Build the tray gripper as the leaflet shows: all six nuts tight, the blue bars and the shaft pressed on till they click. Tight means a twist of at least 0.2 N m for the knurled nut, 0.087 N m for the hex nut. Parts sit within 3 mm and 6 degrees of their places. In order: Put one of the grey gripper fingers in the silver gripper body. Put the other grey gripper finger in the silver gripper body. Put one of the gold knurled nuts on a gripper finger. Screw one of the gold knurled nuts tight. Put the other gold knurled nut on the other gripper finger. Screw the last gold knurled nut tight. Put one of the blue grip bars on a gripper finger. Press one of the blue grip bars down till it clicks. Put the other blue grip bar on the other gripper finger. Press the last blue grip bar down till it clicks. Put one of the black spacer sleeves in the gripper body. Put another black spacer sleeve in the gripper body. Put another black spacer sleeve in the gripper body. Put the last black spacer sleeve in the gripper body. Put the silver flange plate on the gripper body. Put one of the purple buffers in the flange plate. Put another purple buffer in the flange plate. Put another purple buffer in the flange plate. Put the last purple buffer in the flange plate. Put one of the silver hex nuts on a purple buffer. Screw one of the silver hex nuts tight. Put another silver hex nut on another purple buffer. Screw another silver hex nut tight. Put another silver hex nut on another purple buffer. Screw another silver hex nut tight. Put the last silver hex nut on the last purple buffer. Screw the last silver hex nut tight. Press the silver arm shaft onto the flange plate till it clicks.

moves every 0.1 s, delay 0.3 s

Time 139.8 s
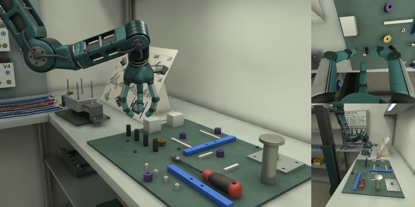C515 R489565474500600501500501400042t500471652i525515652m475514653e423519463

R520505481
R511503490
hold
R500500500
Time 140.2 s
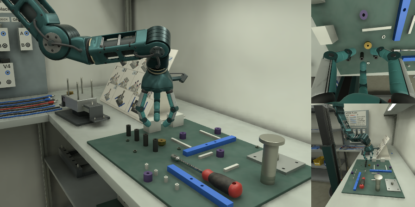C515 R502568462499600501498501400042t500471652i525515652m475514653e436510457

hold
R500501500
R500506500500499500500
R500513500500497500500
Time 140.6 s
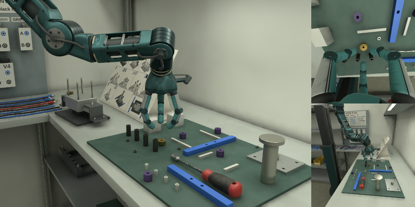C515 R504568460500600500498500400042t500471652i525515652m475514653e439507455

R501519501500496500500
R501522501499495500500
R501522500
R500520500
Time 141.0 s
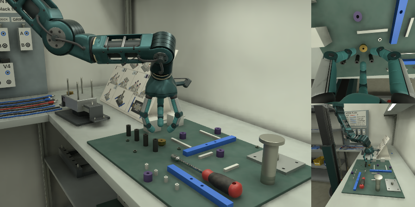C515 R504572460500600500501500400042t500471652i525515652m475514653e439507455

R500515500500500499500
R500510500
hold
R500501500
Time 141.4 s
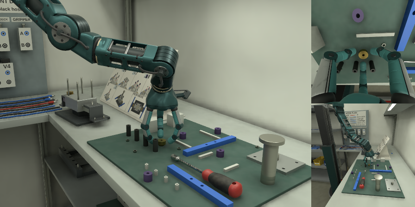C515 R504581460499600499504499400042t500471652i525515652m475514653e443504455

Rm499500500
hold
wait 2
R500501500
hold
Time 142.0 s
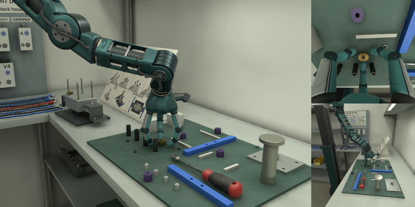C515 R504582460500600499505499400042t500471652i525515652m475514652e444503455

hold
Rt500503500i498499500m502499500
Rt500505500i496498500m504498500
hold
Rt500505500i496498500m504498500
Rt500505500i496498500m504498500
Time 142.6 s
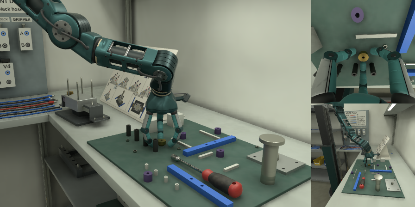C515 R504582460500600499505499400041t500471652i525515652m475514652e444503455

Rt500505500i496498500m504498500
Rt500505500i496498500m504498500
R500500500t500505500i496498500m504498500
R500494500t500505500i496498500m504498500
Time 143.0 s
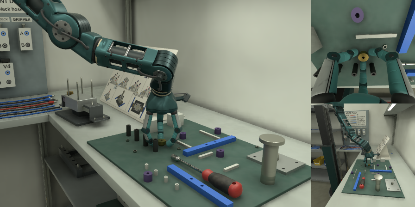C515 R504582460500600500505500400031t500477652i521512652m479512652e444503455

R500486500t500501499i498499499m501499499
R500476500t500504497i493496496m507496496
R499469501t500508495i488493493m512493493
R495468504500500499500t500511495i486492493m514492493
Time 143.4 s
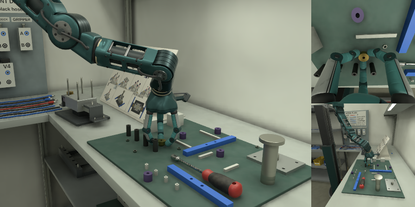C515 R504582460500600500505500400023t500482653i518510653m482510653e443503455

R490472509500500498500
R484478515
R479482519500501498500i488493494
R475484522500502498500
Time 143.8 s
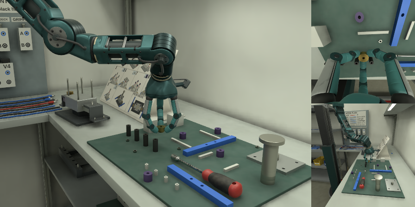C515 R504570461501600499504499400021t500482652i517510652m483510652e439507456

R473484524501502497500
R471482526501501496500
R469481527501501496500
R467479530502501496500
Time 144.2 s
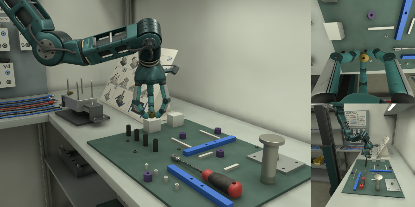C515 R496562468505600499503499400021t500483652i516509652m483510652e429515460

R466478532503502495500
R464478533503502497500
R462479534502502499500
R462482535502502501500
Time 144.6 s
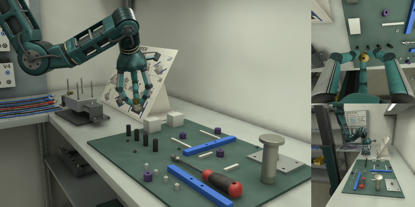C515 R483554479511599501501501400021t500483652i516509652m483510652e416522465

R462486536502502503500
R462490537502503505500
R462495539501503505500
R462499539500503506500
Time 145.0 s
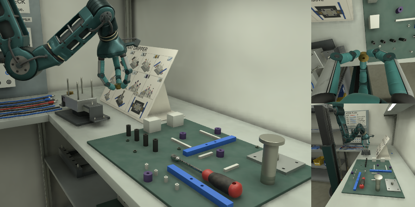C515 R468545494514599503498504400021t500483652i516509652m483510652e405526469

R464505537499503506500
R472518530498502506500
R480530521497501505500
R490532510498501503500
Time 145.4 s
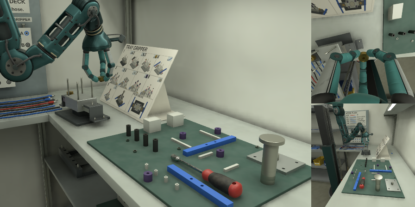C515 R452543510508600504494504400021t500483652i516509652m483510652e398528472

R497525503
R500514499500500501500
R500505499
hold
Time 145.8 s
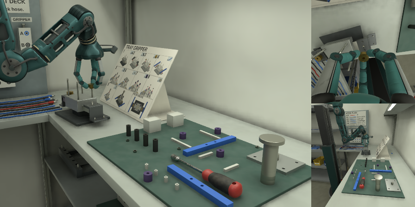C515 R443553519501600499491500400021t500483652i516509652m483510652e392529472

hold
R501507500
R502514500
R501516500501500500500
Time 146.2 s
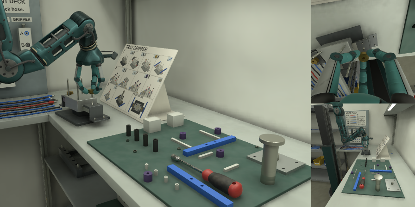C515 R443557519500600499491499400021t500483652i516509652m483510652e391529471

R500514500
R500511500
R500507500500500499500
R500504500i487494494m514492493
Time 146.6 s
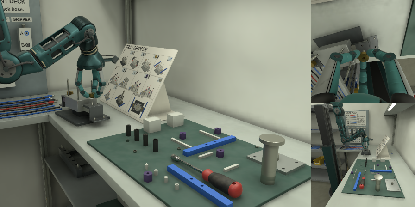C515 R443561519500600500491500400021t500483652i516509652m483510652e389529470

Rt500509496i487494494
Ri487494494
Ri487494494
Ri487494494
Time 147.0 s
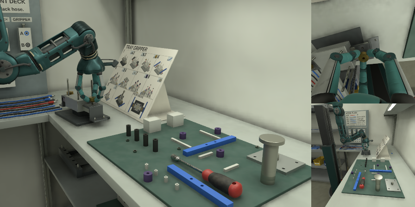C515 R443564519501600500491501400020t500483652i516509652m483510652e388529469

R501501500i487494494
R502501501i487494494
R501502502i487494494m513492493
Ri487494494m513492493
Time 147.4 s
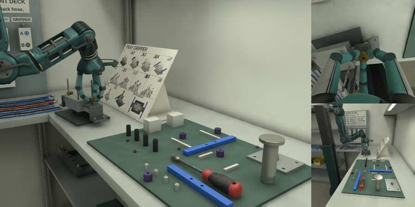C515 R443564519501600500491501400020t500483652i516509652m483510652e388529469

R498501501i487494494m513492493
R497501500i487494494m513492493
Ri487494494m513492493
R498501499i487494494m513492493
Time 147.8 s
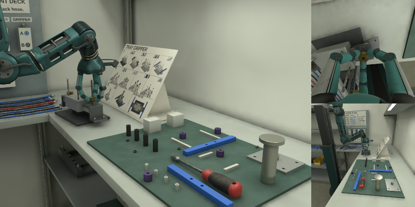C515 R444564520501600500491500400020t500483652i516509652m484510652e388529470

R498501498i487494494m513492493
R499502497i487494494m513492493
Ri487494494m513492493
R501501498i487494494m513492493
